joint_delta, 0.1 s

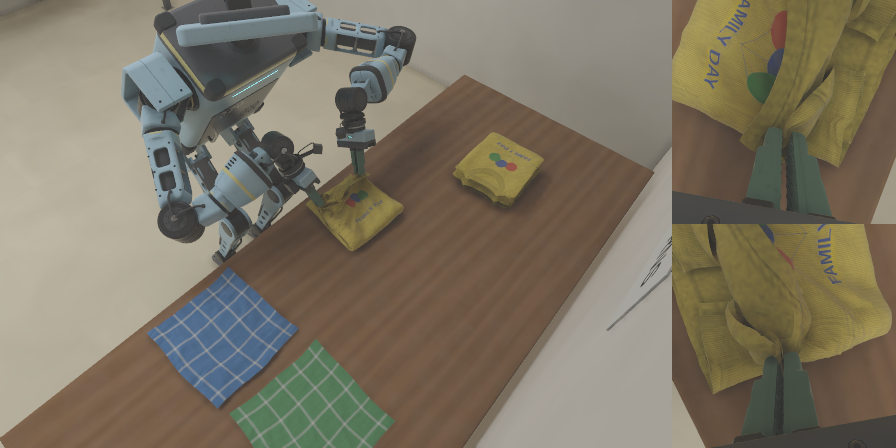R joints 92 32 -62 126 46 -94 -6, 499 -77 845, 49 23 -84, 87 -17 46, 3. L joints 116 43 -89 126 -123 71 0, 501 99 841, 46 -27 -85, -89 -10 -45, 6. Torso joints 318. Base. Camera 1106 -730 1903, -39 47 -79, 74 67 4

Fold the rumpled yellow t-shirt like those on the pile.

R478506482512458513511497 L476502487517447500527499
